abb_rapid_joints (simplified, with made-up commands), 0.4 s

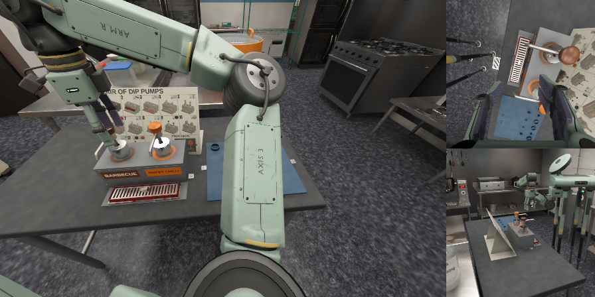R joints -6 120 -68 91 -58 108 -19, 450 391 1097, 1 0 -100, 80 61 1, 68. Torso joints 601. Base. Camera 234 25 1335, 69 22 -69, 30 -95 0
MoveAbsJ [-5.6,120.3,-67.8,91.4,-58.0,108.3,-19.0], v10, fine, tool0;
g_MoveTo 68.1;
Set_torso [600.7];
Set_base [0.0,0.0,0.0];

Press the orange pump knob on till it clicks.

MoveAbsJ [-6.1,120.1,-68.0,92.0,-57.7,108.0,-18.6], v20, fine, tool0;
g_MoveTo 120.0;
